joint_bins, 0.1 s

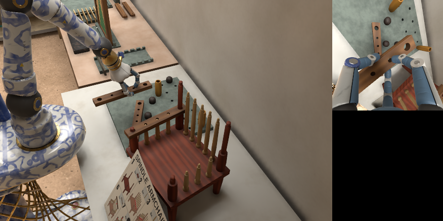R joints -54 13 -40 133 17 15 55, 461 108 227, 39 5 -92, 55 -81 19, 34, tips 0 -28 146, 16 9 144, -24 15 147. Torso joints 589. Base. Camera 222 -918 1064, 26 68 -68, 93 -37 -1

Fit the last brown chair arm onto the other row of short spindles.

140 119 125 126 126 138 113 35 128 128 128 128 128 128 128 128 128 128 128 128 128
